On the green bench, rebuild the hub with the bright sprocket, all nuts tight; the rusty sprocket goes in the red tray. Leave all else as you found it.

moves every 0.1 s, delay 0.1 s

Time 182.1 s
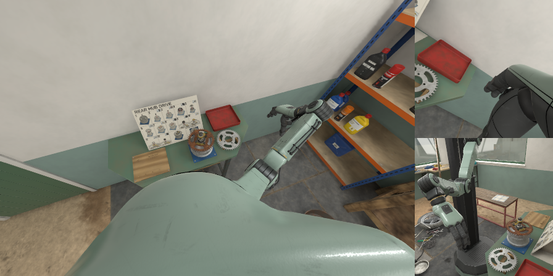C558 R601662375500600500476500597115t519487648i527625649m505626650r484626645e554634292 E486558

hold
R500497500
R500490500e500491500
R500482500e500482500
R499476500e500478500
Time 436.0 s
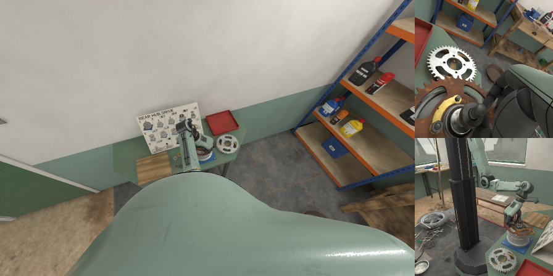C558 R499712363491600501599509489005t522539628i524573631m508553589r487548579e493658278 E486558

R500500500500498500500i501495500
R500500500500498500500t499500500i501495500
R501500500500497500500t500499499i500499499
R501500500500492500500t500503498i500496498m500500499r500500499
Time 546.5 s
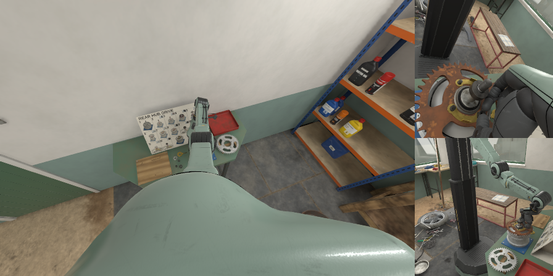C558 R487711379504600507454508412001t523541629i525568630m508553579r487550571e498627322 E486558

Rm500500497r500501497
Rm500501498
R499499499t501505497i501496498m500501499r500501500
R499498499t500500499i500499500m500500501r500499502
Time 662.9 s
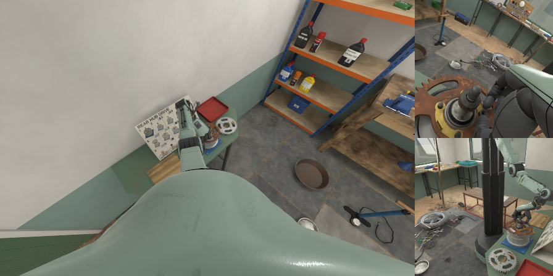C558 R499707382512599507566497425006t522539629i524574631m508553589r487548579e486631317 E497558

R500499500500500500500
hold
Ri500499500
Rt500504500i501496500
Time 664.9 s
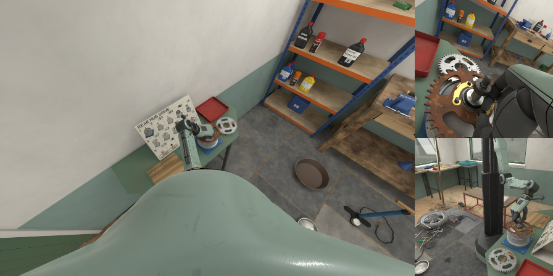C558 R500707383498599514595497530001t523541629i525569631m508554578r487550569e494658278 E497558

hold
R501500501t500505498i500495498m500500499r500500499
R501499500500500501500t500501500i501500500m500500501r500499501
R500498500500508502500t501500500i501501500
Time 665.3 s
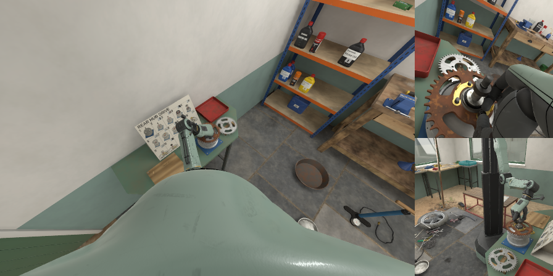C558 R500707383498599514595498530001t522541629i525568631m508554577r487551568e494658278 E497558

R499498500500524501500t500499500
R498498500499535500500i500502500
R497499501499539500500t500497499i499504499m500500502r500500502
R497500501500539500500t500498499m500499506r500499506
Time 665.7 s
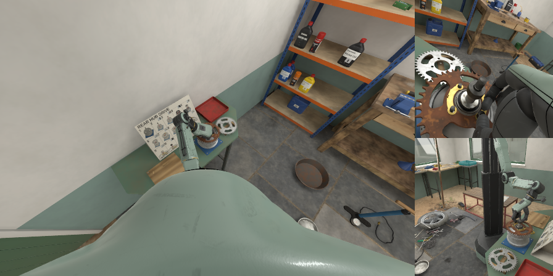C558 R500706383503599514599499484004t522540629i525571631m508554578r487550569e490651292 E497558

R498500500500536500500t500499500i499503500m500499508r500499507
R499501500499532500500t500501500m500500507r500499507
R499501500499529501500m500500505
R499502501499528501500m500500504r500499503
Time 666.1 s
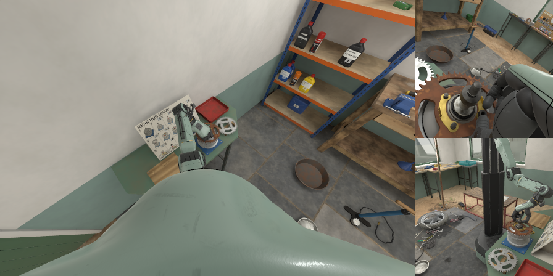C558 R499707383509599511579499438005t522539629i524573631m508553587r487549578e487638309 E497558

R499501501499520500500
Rr500500501
R500499499500502501500
hold
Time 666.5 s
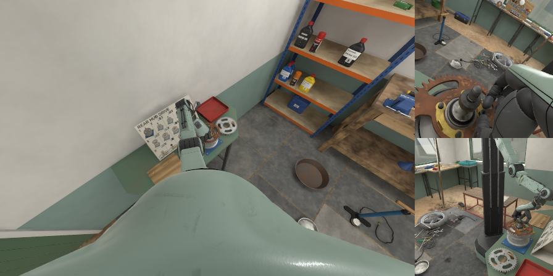C558 R499707383511599509566499425005t522539628i524574631m508553590r487548579e487632316 E497558

hold
R500501500500499500500t500503500i500496500
R500501501500498500500t500504500i500495500
Rt500504500i500495500
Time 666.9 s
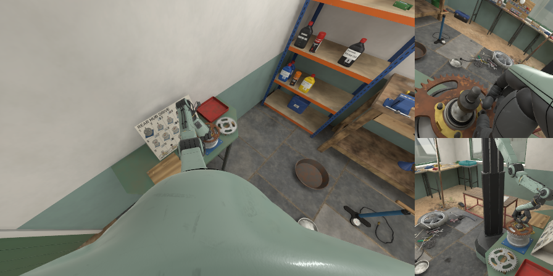C558 R499707383511599509567499426001t522541628i524571631m508553590r487548580e487632316 E497558

R500500500500498500500t500499500i500499500
R501500499500494500500t500502499i501497498m500500499r500500499
R501500499500489500500t500502498m500500497r500500497
R501500500500482500500t500504498i500496498m500499496
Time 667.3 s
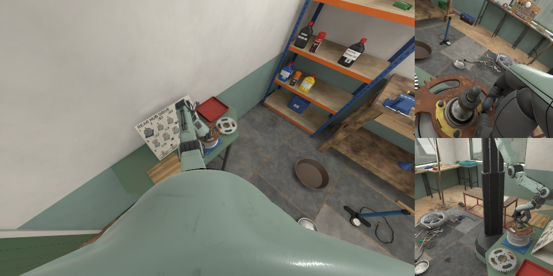C558 R499707383510599510573500432001t522541629i525569630m508553588r487548578e487636312 E497558

R501500500500474500500m500500496r500500497
R502500499500468499500t501505498i501496498m500500496r500501497
R502501499501464499500i501495498m500500497r500500497
R502501500501461500500t501506498i501495498m500500497r500501497
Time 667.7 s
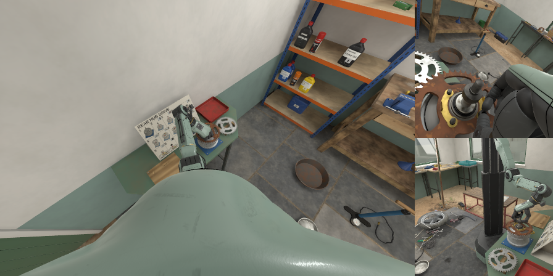C558 R500707383504599513596499472000t522541628i525569630m508552583r487549574e489648297 E497558

R503501500500460500500
R503501501500460500500t500508497i501493497m500501497r500501497
R502501501501469499500
R501501500501485499500t501509496i501493497m500501497r500501497
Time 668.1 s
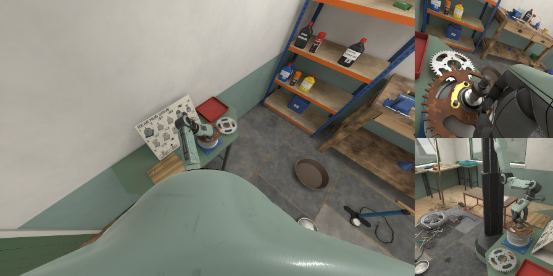C558 R500707383497599513596499527001t522541629i524569631m508553580r487550571e494657280 E497558

R501501500t501510495i502492496m500501497
hold
Rm500500498r500501498
Rt500505498i500496498m500499500r500500499
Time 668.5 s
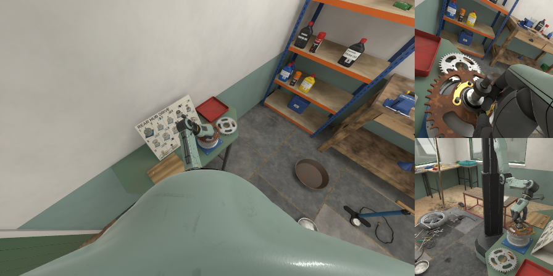C558 R501707383497599513595499530001t523541629i525569631m508554577r487551569e495657279 E497558

R501499501500500501500t500499500i499500500m500500501r500500501
R500498500500509501500i499501500
R499498500500526501500t500499500
R498498500500537500500t500499500i500502500m500500501
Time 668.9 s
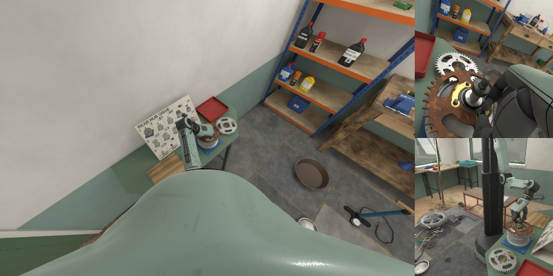C558 R500706383498599514599500513002t523540629i524569631m508554578r487551569e493655284 E497558

R497499500500540500500t500498500i500504500m500499505r500498504
R497500501499540500500
R498500501499537500500m500499506r500498506
R499501500499532500500t500501500m500500506r500499505
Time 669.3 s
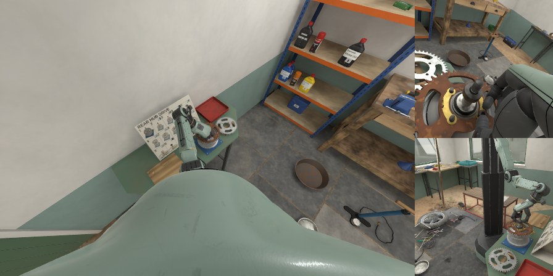C558 R500706383507599513589500455005t522539629i524573631m508553583r487549574e488644302 E497558

R499502500499529500500t500501500m499500505r500500505
R498501501499527501500m499500504r500500503
R499500501500517501500
R500500500500506500500m500500501r500500501
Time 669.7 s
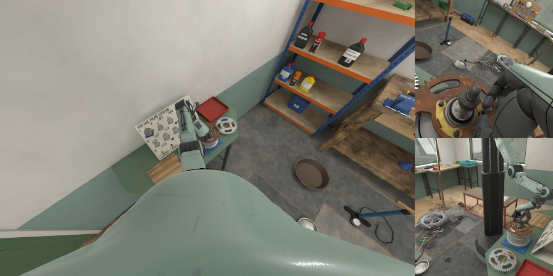C558 R499707383511599509567500426004t523539629i524573631m508552589r487548579e487633315 E497558

hold
hold
hold
R500500500
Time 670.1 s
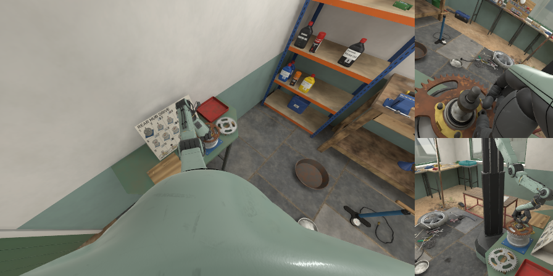C558 R499707383511599509566500425004t523539629i524573631m508552589r487549579e487632316 E497558

Rt500503500i500497500
Rt500505500i500495500
R500500500500499500500i500495500
R500500500500498500500t500499500i501495500
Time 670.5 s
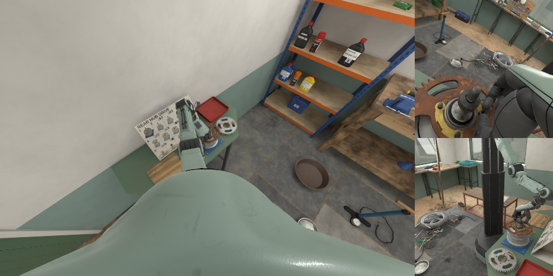C558 R499707383511599509567500426000t522542630i524570631m508552589r487549579e487633316 E497558

R501500499500495500500t500502498i501497498
R501500499500490500500t500504497i501496497m500500498r500500498
R501501500500483500500t500506498m500500496r500500497
R501501500500474500500t500506498i500496498r500500496
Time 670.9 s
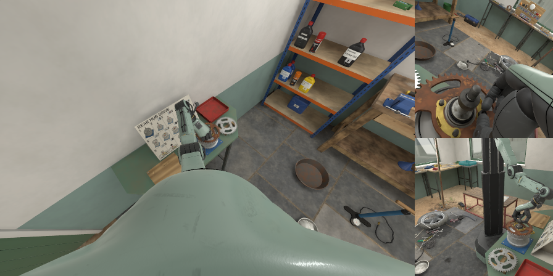C558 R499707383509599511578500437000t522541629i525569630m508553587r487549578e487638310 E497558

R502501499500468500500m500500496r500500496
R502501499500464500500t501506497i501494497m500500496
R503501500500462500500t501507497i501493497m500500496r500501497
R503501500501460500500
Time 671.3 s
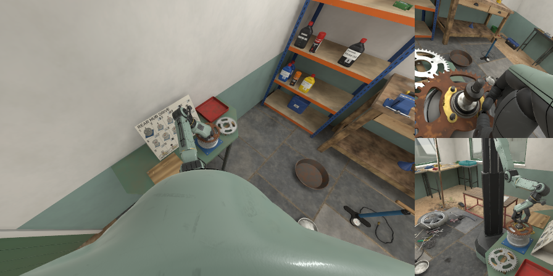C558 R500707383502599513599500485000t522542629i524569631m508553582r487549573e490651293 E497558

R503501500501459499500t501508496m500501497r500501497
R502501501501468499500t501509496i502492496
R502501501501484500500m500501497r500501497
Rt501510495i502491495
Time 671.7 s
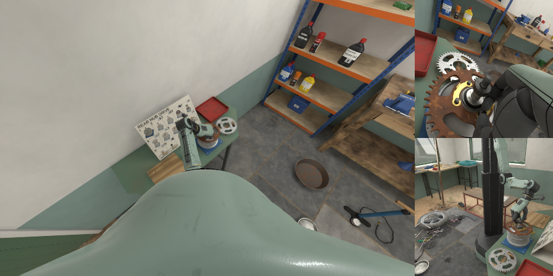C558 R500707383496599513595500530001t523541629i525569631m508554579r487550570e494657279 E497558

hold
Rm500500498r500501498
R501500501500500500500t500506498i500495498m500500499r500501499
R501499501t500501500i500499500m500500501r500500501
R500498500500508500500t500499500i500501500
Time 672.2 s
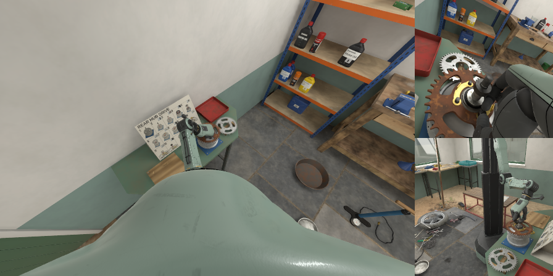C558 R500707383496599513595500530001t522541630i525569631m508554577r487551568e495658279 E497558

R499498500500524500500m500500501
R498498500500536500500t500499500i500502500
R497499500500540500500t500498500i500503500
R497500501499540500500t500497500i500504500m500500502r500499501
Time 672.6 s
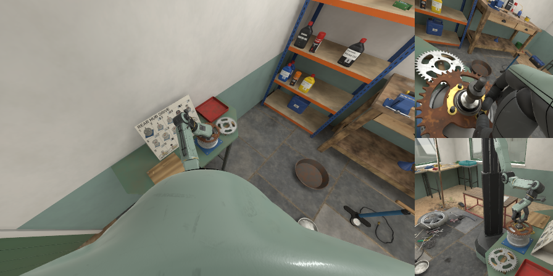C558 R500706383502599515599500484003t522540630i525571631m508554578r487551569e490651292 E497558

R498501501499537500500t500499500i499503500m500499505r500498505
R499501500499533500500m500499508r500499506
R499501500499530501500t500501499m500499508r500499507
R499501501499528501500m500500506r500499505
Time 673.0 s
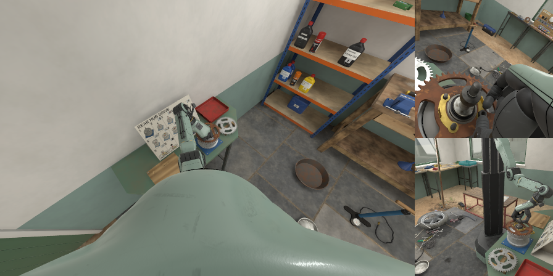C558 R499707383509599511578500437005t522539629i524574631m508552586r487549576e487638310 E497558

R499501500499518500500
R500500500500507500500r500500502
Rm500500501
hold
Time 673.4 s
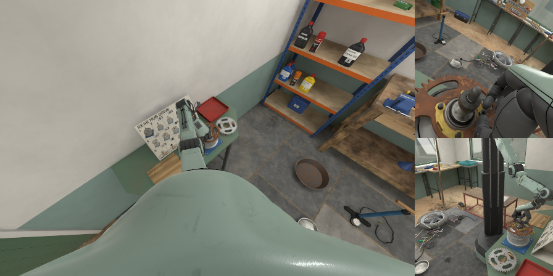C558 R499707383511599509566500425005t522539629i524574631m508553589r487548579e487632316 E497558

hold
hold
R500500500500499500500t500502500i500497500
R500500500500498500500t500504500i501495500
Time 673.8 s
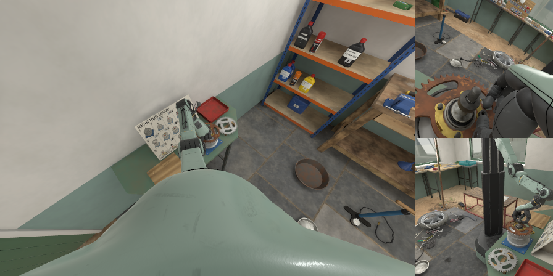C558 R499707383511599509566500425004t522539629i524573631m508552589r487549580e487633315 E497558

Rt500504500i501495500
R500500500500498500500t500499500i501494500
R500500499500493500500t500500499i500498499
R501500499500486500500t500503498i500497497m500500498r500500498
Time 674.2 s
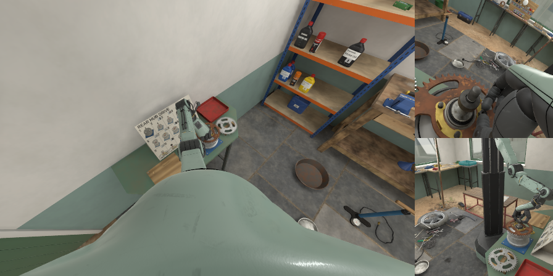C558 R499707383510599510571500429001t522540629i525569632m508553589r487549580e487635314 E497558

R501500500500477500500m500500496r500500496
R501500500500470500500t500505498i500496498
R502501499500465500500m500500496r500500497
R502501499500462500500t501506498i501495498m500500496r500501497
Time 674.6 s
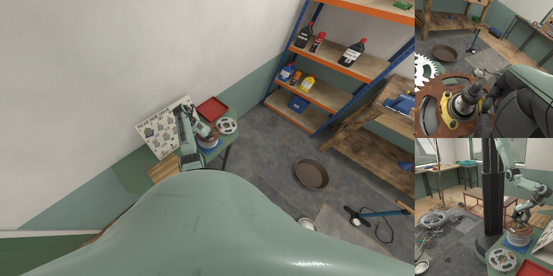C558 R500707383504599512594500465001t522541628i524569630m508553585r487549575e489646299 E497558

R503501500501461499500i501494498r500501497
R503501500501460499500t501507497m500500497r500501497
R503501501501462500500
R502501501501477500500t500509496i501493496m500501497r500501498
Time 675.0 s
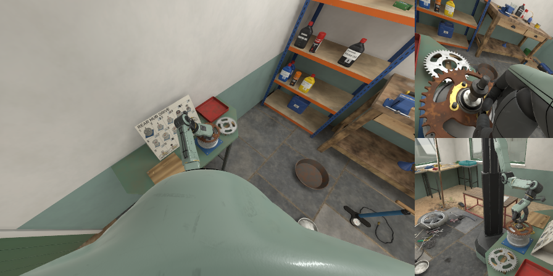C558 R500707383497599513597500523001t522541629i524568631m508553581r487550572e494657281 E497558

R501501500
R500501500500499500500t501510495i502492496m500501497r500501497
hold
hold
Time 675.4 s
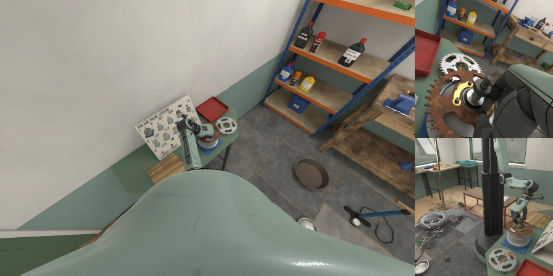C558 R501707383496599513595500530001t523541629i525568631m508554578r487551569e495657278 E497558

R500500501t501508497i501494497m500500499
R500499501500503500500t500503499i500498499m500500501
R499498500500517500500t500499500i499500500m500500501r500500501
R499497500500532500500i500501500
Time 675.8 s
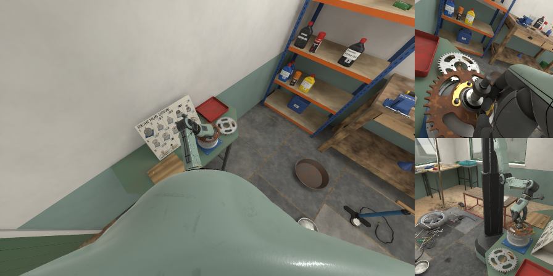C558 R500706383497599514598500519001t522541629i525568631m508554578r487551569e493656282 E497558

R498498500500539500500t500498500i500502500
R497500500500540500500t500498500
R497500500499539500500t500498500i499504500m500499504r500499503
R498501500499535500500t500499500m500499506r500499506
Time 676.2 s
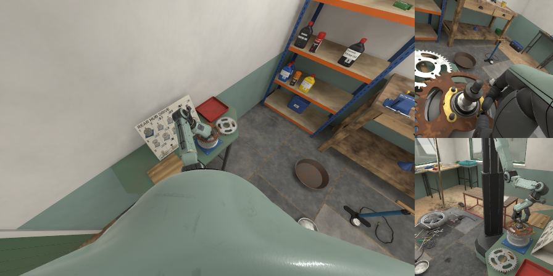C558 R500706383506599514592500461005t522539629i525571631m508554579r487551570e488646300 E497558

R499501501499531500500t500501500m500500507r500498507
R499502501499529500500t500501500m500500506r500499506
R499501501499522501500m500499505r500499504
R500500500499511501500
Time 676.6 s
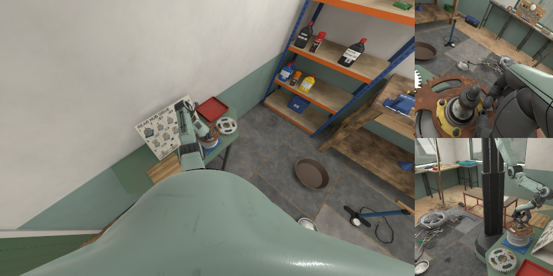C558 R499707383511599509568500427005t523539629i524573631m508553587r487549578e487633315 E497558

Rm500500502
R500499499r500500501
hold
Rt500503500i500496500
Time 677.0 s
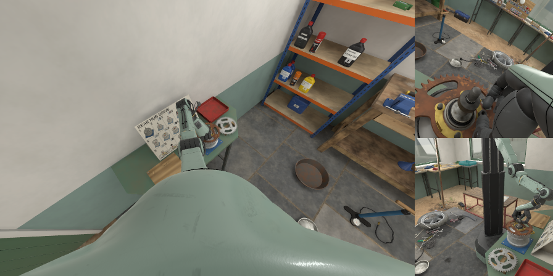C558 R499707383511599509566500425005t523539629i524573631m508553589r487549579e487632316 E497558

R500500501500499500500t500505500i501495500
R500500500500498500500i501494500
Rt500499499i500499499
R501500499500496500500t500502498i500497498m500500499r500500499
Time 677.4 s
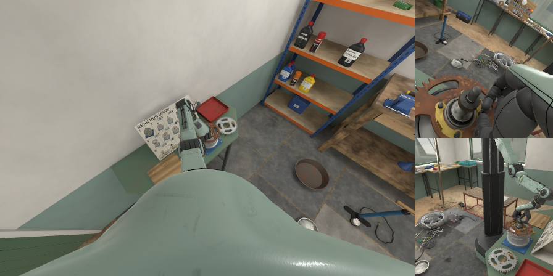C558 R499707383510599509568500426001t523541629i525569631m508553589r487549580e487633315 E497558

R501501500500490500500t500503498i500497498m500500497r500500497
R501501500500483500500t500504498m500500496r500500496
R501501499501474500500i501496498m500500496
R502501499501468500500t501505498i501495498m500500496r500500497
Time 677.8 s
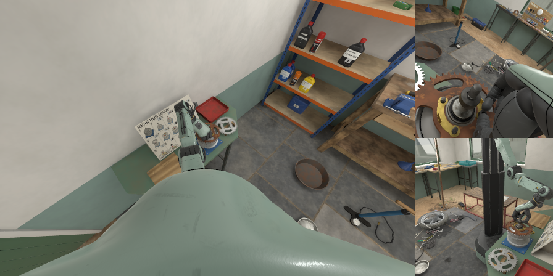C558 R500707383507599511584500446001t522541628i524569631m508553585r487549576e488641306 E497558

R502501500500464500500t501506498m500500496r500501497
R502501500500461499500i501494497m500500497r500501497
R503501500501460499500t500507497m500500497r500501497
R503501501501460500500
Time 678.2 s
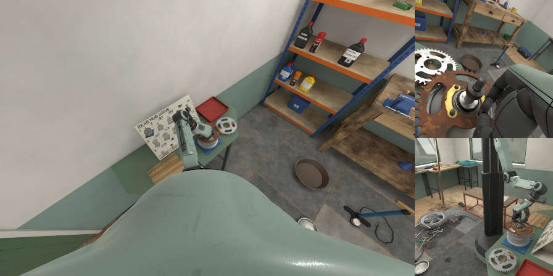C558 R500707383500599513600500500001t523541629i524569631m508553581r487550572e491653288 E497558

R502501501501467500500t500508496i501493496m500501497r500501497
R502501500501483500500
R501501500t501509496i502492496m500501498r500501498
hold
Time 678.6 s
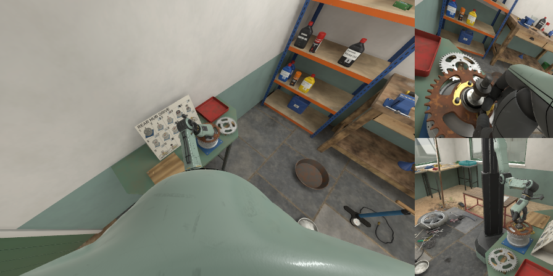C558 R500707383496599513595500530001t523541629i524569630m508554578r487551569e495658279 E497558

hold
R501499501t500505498i500495498m500500499
R500498501500503500500t500501500i499500500m500500501
R499497500500517500500t500499500m500500501
